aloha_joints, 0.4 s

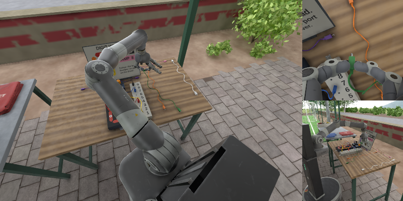R joints -11 66 -80 80 37 91 45, 621 -358 942, 4 -15 -99, -74 -67 7, 7, tips 0 -18 157, 30 127 155, 0 13 159, -30 126 156. Torso joints 699. Base. Head -41 53. Camera -3 108 1560, 46 -39 -80, -65 -76 0
[-0.189, 1.156, -1.398, 1.404, 0.643, 1.586, 0.780, 0.05, 0.000, -0.018, 0.157, 0.030, 0.127, 0.155, 0.000, 0.013, 0.159, -0.030, 0.126, 0.156, 0.699, 0.000, 0.000, 0.000, -0.707, 0.923]

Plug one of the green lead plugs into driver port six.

[-0.159, 1.105, -1.246, 1.264, 0.260, 2.052, 0.784, 0.00, 0.000, 0.004, 0.142, 0.030, 0.127, 0.155, 0.000, -0.022, 0.132, -0.030, 0.126, 0.156, 0.699, 0.000, 0.000, 0.000, -0.706, 0.923]
